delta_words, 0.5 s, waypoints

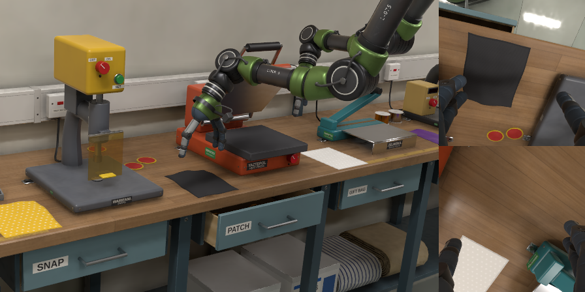R 322 610 2413, -5 100 5, 24 -4 97, 126, tips 0 -75 146, 12 74 147, -12 74 147. L -1 610 1875, -7 99 8, -71 0 -70, 115, tips 0 67 146, 12 -66 147, -12 -66 147. Camera 733, 2 30 95, 100 -8 0

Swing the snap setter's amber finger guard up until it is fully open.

R right 0 tipaway 0 L left 52 up 17 near 23 tipaway 2 ccw 14 tipleft 18 close 40t500479500i500521500m500521500
